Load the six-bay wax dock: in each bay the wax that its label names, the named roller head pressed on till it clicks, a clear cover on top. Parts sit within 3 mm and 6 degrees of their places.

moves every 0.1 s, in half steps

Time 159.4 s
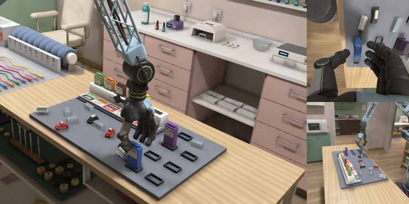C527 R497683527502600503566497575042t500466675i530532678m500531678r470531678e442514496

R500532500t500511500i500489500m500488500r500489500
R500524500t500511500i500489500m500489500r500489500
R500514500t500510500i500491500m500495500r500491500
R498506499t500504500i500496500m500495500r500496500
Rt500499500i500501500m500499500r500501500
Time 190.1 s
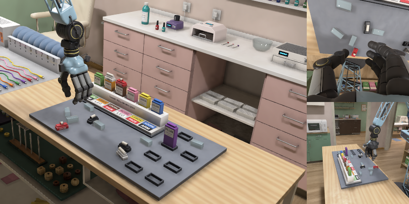C527 R427678599504600498579495438051t500462676i530537678m500536678r470536678e387505564

R463532462499538502500
R463538462501538502500
R463544462501534502500
R469548468500524500500
R479548479500510500500
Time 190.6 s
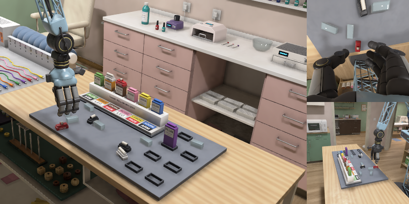C527 R418688590502600497556496418051t500462676i530537678m500536678r470536678e387509568

R488538490
R497522495
R501510498
R500504500
hold
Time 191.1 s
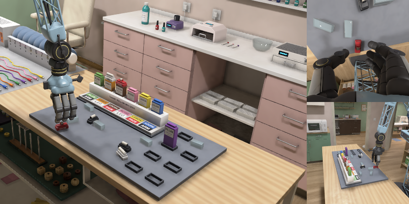C527 R416694588502600497556496417051t500462676i530537678m500536678r470536678e391513570

R500500500
R500500500
hold
R500502500t500501500i500498500m500498500r500498500
R502512499t500505500i500495500m500494500r500495500
R502524499t500508500i500492500m500491500r500492500
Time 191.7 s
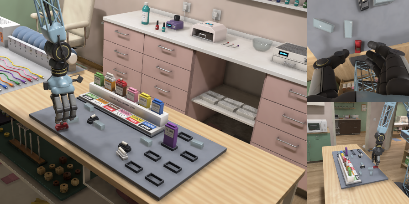C527 R417695588502600497556497417048t500463676i530535678m500534678r470535678e391514571

R502532499t500511500i500490500m500489500r500490500
R502534499t500512500i500489500m500489500r500489500
R502530499t500512500i500488500m500489500r500488500
R501528498t500511500i500489500m500494500r500489500
R500520500t500505500i500495500m500494500r500495500
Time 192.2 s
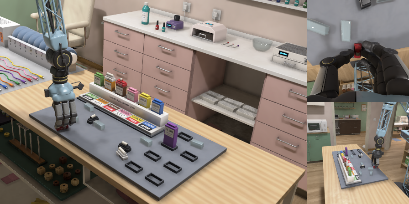C527 R417703588502600497556496417017t500479676i530519678m500519678r470519678e396521575

R500512500t500505500i500496500m500496500r500496500
R500504500t500504498i500498499m500496499r500498499
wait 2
Rm500497499
hold
R500500500
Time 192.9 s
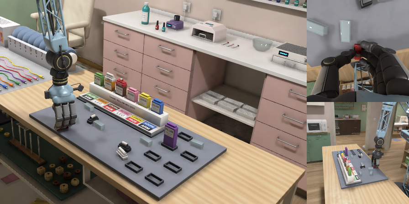C527 R417704588502600497556496417013t500481675i530515677m500518678r470516678e397522575

R500490500
R500480500
R500470500
R499468498
R500478500
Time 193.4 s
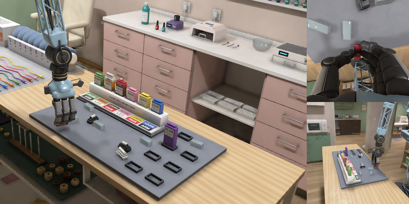C527 R417698588502600497556497417013t500481675i530515677m500518678r470516678e394517573

hold
hold
R500500500
R501494498
R506474502500498500500
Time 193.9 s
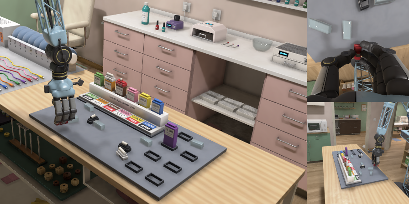C527 R417697588502600497556497417013t500481675i530515677m500518678r470516678e393516572

R513452504500492500500
R526440510500480500500
R540442513500468500500e496464463
R549450518498462499500e508474465
R551458519498460499500e515480469
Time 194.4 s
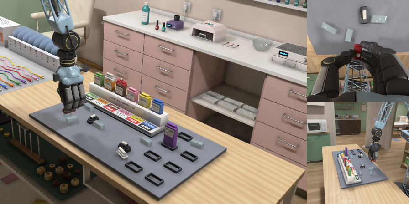C527 R426684592503600497574496433013t500481675i530515677m500518678r470516678e391508564

R553462519500460500500e518486474
R555466520500460500500e522488475
R557468520501462498500e526492474
R557470520501462498500
R557472520501460498500t500503499m500496498
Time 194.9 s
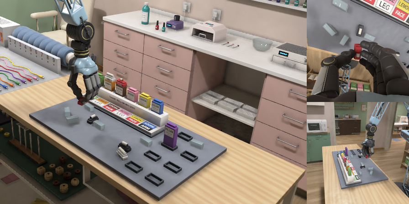C527 R440675597504600499593495462013t500481675i530515677m500518678r470516678e397505557

R559474521501460498500
R559474521500462500500
R559476521500462500500
R560478521501460498500t500505499i500499500m500495499r500498500
R560480521501460498500t500506498m500495498
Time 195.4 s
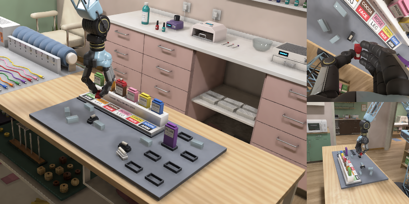C527 R455669603506600500600494497013t500481675i530515677m500518678r470516678e406506552

R560480521500460500500i500498499m500494498r500497499
R561480519500462500500t500507498m500493498r500496499
R560482521502462499500t500508497i500498499
R560482523502460499500m500492498r500496499
R562484522502460499500t500506498i500499500r500497499
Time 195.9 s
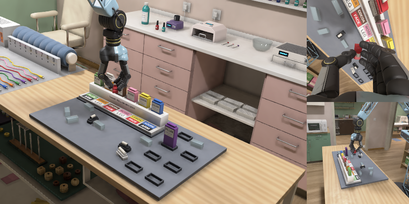C527 R471664609506600503594494532012t500483675i530512676m500518678r470515678e416509547

R562486522502462499500t500502500i500502501m500494498r500499500
R562486522501462498500
R560486521500460500500
R562490522500460500500
R566492523502462499500
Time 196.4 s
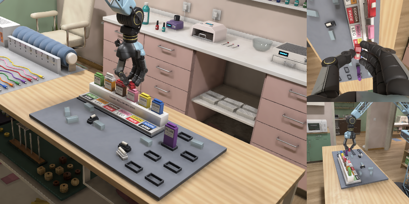C527 R487661614504600505577494563013t500481676i530514677m500517678r470515678e427516542

R568494526502462499500t500504498i500499500
R570498526502466501500
R564512523502478501500
R551522517501490498500t500504499
R528522510
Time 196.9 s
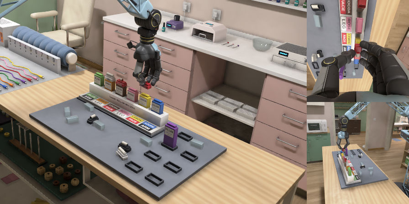C527 R502663620503600506563493578013t500481676i530513677m500517678r470515678e438528542

R509516505
R500510500
R498506499
hold
Rr500498499
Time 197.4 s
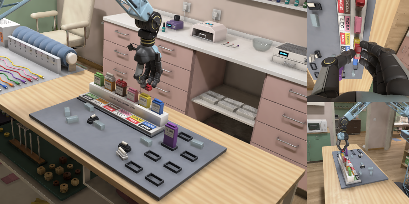C527 R503665621504600506563493577013t500481676i530513677m500517678r470515678e439530543

R501500498
hold
R500502500
R500512500497498503500
R500522500495498505500
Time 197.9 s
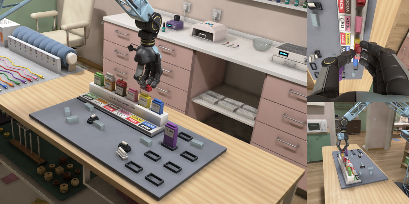C527 R503667620503600505562494578013t500481676i530513677m500517678r470515678e439531543

R500530500495500505500
R499528502495500503500
R498524499
R500518500r500499500
R500516500
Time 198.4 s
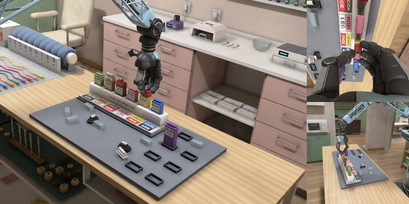C527 R503672620501600502562497578013t500481676i530513677m500517678r470515678e441536546

R498518499
R498524499502500499500
R499530498503500497500
R499534498505500495500
R499534498505500497500t500505498m500496499r500498499
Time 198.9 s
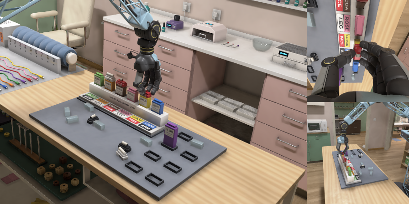C527 R502675621504600506562493578013t500481675i530513677m500517678r470515677e441536546

R499536498502500499500t500505499r500498500
Rr500498500
R501534498
hold
R501532498t500503499m500497499r500499500
R501518498t500501500m500499500
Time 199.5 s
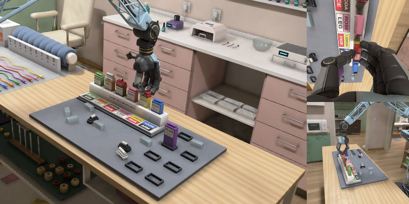C527 R502675621505600507562492578013t500482675i530513677m500518678r470515677e441535546

R501504498t500499500m500500501r500501500e507502491
R501500498i500501500m500501500
Rt500499500i500502500r500501500
Rt500499500m500501500r500501500
Rt500496500i500504500m500503500r500504500
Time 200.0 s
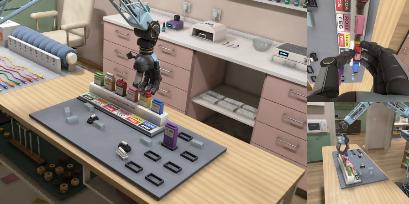C527 R502674621504600506562493578016t500480675i530515677m500519678r470516677e441535545

Rt500491501i500509501m500508500r500510501
R501498498t500486501i500513501m500511500r500513501
R498476493500496500500t500487501i500516501m500511500r500512501
R496456486500490500500t500492500i500510500m500506500
R494450476500480500500t500497500m500503500
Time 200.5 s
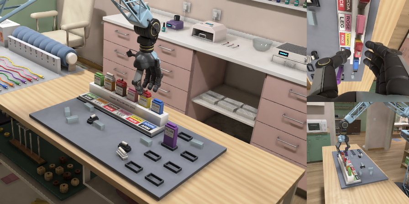C527 R502670619504600506560492580042t500466676i530531678m500532678r470531678e440532543

R493462467499468502500
R493476460499462502500r500501500
R491482458499460502500
R489486457500460500500
R489492459500460500500
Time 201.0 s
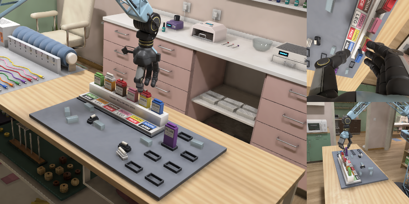C527 R500663609502600507531493595043t500466676i530532678m500532678r470532678e442525531

R489496459498462501500
R491496458498462501500
R491498458499462502500
R490500455500460500500
R490502455500460500500
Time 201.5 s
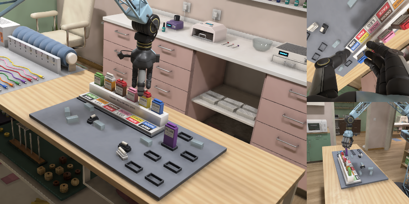C527 R497663599500600507497493600043t500466676i530532678m500532678r470532678e444522521

R489502457498462499500
R491504458498462501500
R491504458499462502500
R490506455499460502500
R489506457500460500500
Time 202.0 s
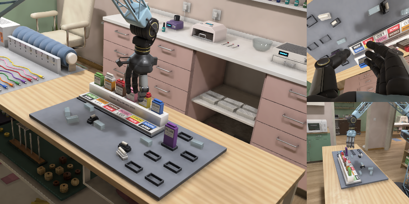C527 R495664588497600506463494593043t500466676i530532678m500532678r470532678e446521510

R489508459498462499500
R491510460498462499500
R491510458500462500500e510504457
R491510458500460500500e511506455
R489512457500460500500
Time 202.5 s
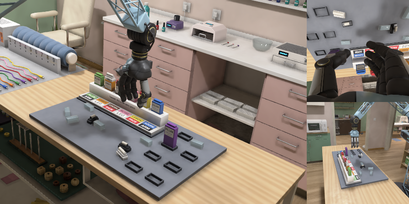C527 R492666577496600504433495574043t500466676i530532678m500532678r470532678e448521500

R488512461500462500500
R489514459498462499500
R491514460498462499500
R491516460500460500500
R491518460500460500500
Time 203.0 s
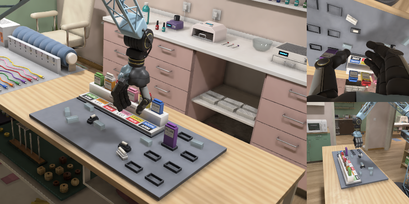C527 R490670567496600502411496546043t500466676i530532678m500532678r470532678e449522491

R488518461500462500500
R490520462500462500500
R492520462500460500500
R492522462500460500500
R491522464498462499500
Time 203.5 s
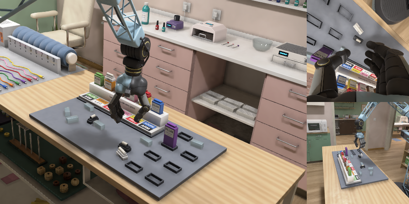C527 R488675557496600501401496512043t500466676i530532678m500532678r470532678e451524483

R489526466498462499500
R491528466500462500500
R493530467500462500500
R492536469500462500500e515526471
R492544471500464500500
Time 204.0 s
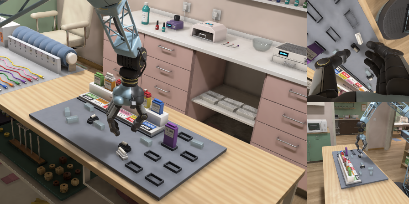C527 R485682548496600499403496478043t500466676i530532678m500532678r470532678e454529476

R493552475500476500500
R497552482501488498500
R496540491
R499524498
R500510500
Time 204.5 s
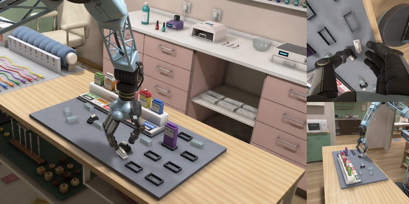C527 R484693544497600499406497466043t500466676i530532678m500532678r470532678e457535476

R500506500
hold
hold
hold
R500512500
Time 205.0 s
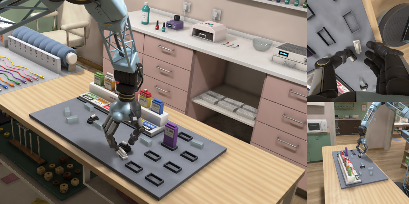C527 R484694544497600499406497467043t500466676i530532678m500532678r470532678e458536476

R501524498
R502532499
R502532499
R499532498
R498528499500498500500
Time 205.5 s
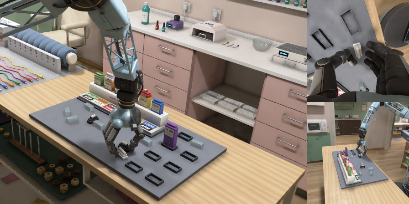C527 R485701544497600499406497467043t500466676i530532678m500532678r470532678e460541478

R500518500
R502510501500500500500
hold
R500502500
hold
hold
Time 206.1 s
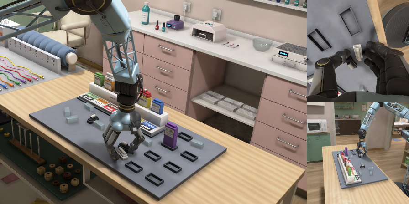C527 R485704544497600499406497466043t500466676i530532678m500532678r470532678e461543479

R500502500t500501500i500499500m500499500r500498500
R500504500t500505500i500496500m500495500r500494500
R500504500t500508500i500492500m500492500r500491500
Rt500511500i500490500m500489500r500489500
Rt500512500i500489500m500489500r500489500
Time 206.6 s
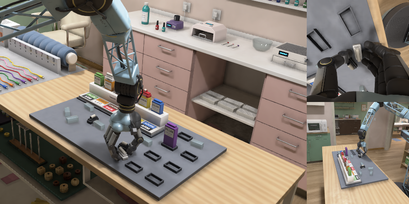C527 R485705544497600499406497466026t500474676i530524678m500523678r470522678e462543479

Rt500511500i500489500m500490500r500494500
Rt500505500i500496500m500495500r500494500
Rt500499500i500496501m500501500r500500499
Rt500506497i500499499m500496498r500496498
hold
Rt500507498m500495499r500496499
Ri500499500
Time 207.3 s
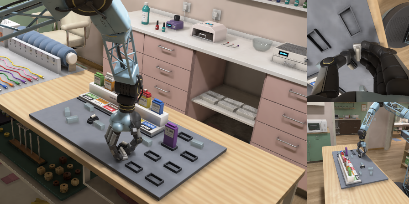C527 R485705544497600499406497466017t500479676i530517677m500520678r470518678e462543479

hold
Ri500498500r500498500
R498490499
R498478499
R500468500
R500468500m500494498r500498499
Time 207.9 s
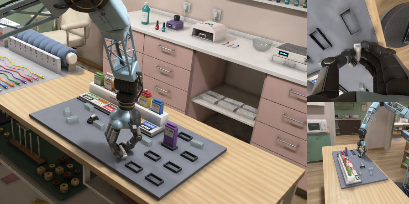C527 R485701544497600499406497466014t500481675i530516678m500519679r470516678e460540478

R502480501t500504499r500497499
R500492500t500505498i500498499m500494498
hold
Rt500506498m500493498r500498500
R499496502e502502494
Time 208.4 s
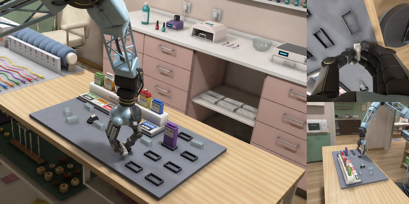C527 R485698544497600499406497466013t500482675i530515677m500519678r470513677e459538477

R499474502500504500500e493488490
R499452504500510500500
R500438508500522500500i500498499m500492497
R500440515500532500500
R503448518499538502500
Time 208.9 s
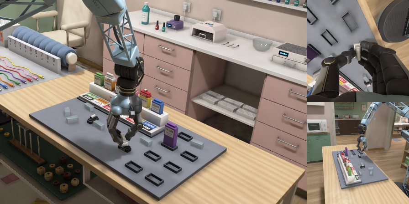C527 R485687545497600499402497480013t500482675i530515677m500518678r470512677e455531476

R502454521499538502500i500498500
R501458525500540500500
R500460529500540500500
R501462532500538500500
R503464532499538502500
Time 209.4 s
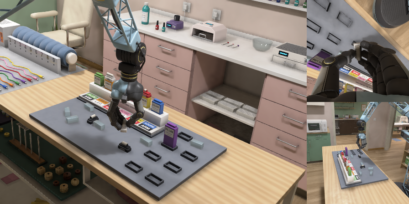C527 R485676552496600500401496515013t500482675i530515677m500518678r470512677e450523481

R503466534502538501500
R502470538502540501500
R502472538500540500500
R501474540499538502500
R502474542500538500500
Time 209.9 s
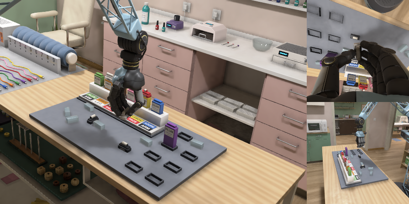C527 R485669562496600502412496548013t500482675i530515677m500518678r470512677e446518489

R502476542500538500500e489490530
R502478544500538500500
R501482546502538501500
R504482545502540501500
R499482546500540500500
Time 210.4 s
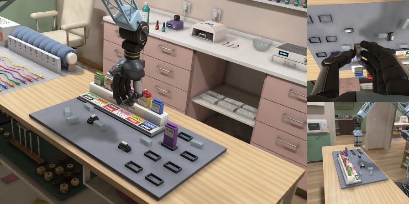C527 R486663573497600504434495575013t500482675i530515677m500518678r470512677e443515498

R501484546500540500500
R503486549500538500500
R503488547500538500500
R501488546501538498500
R501488546502538499500
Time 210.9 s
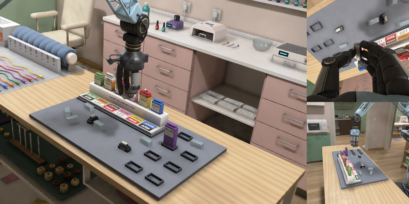C527 R487660585498600505464495593013t500482675i530515677m500518678r470512677e440514509

R501490548502538499500
R503492547500540500500
R503492549500540500500
R502492551500540500500
R501494548501538498500
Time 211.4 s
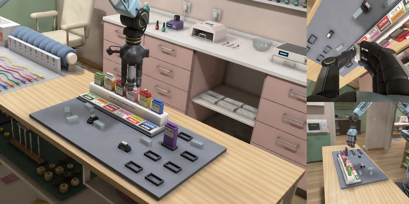C527 R487657598500600505499495600013t500482675i530515677m500518678r470512677e437514520

R501496548501538498500
R501498548502538499500
R501498548502538501500
R503498547500538500500
R503500549500540500500
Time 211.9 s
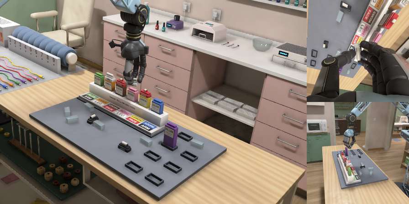C527 R488657610502600505533494594013t500482675i530515677m500518678r470512677e433516532

R502502551501540498500
R503504549501540498500
R500504550501538498500
R501508556502538499500
R501512561501534498500e495530548
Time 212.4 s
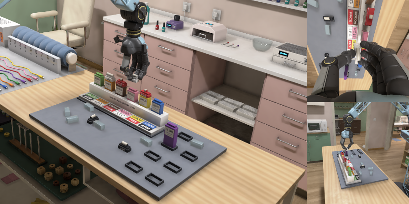C527 R488658623504600505564493577013t500482675i530515677m500518678r470512677e430520544

R503524555500522500500e504538545
R503532547500510500500e506538537
R501530525
R499520510t500505499i500498499m500492497
R501508498502500499500
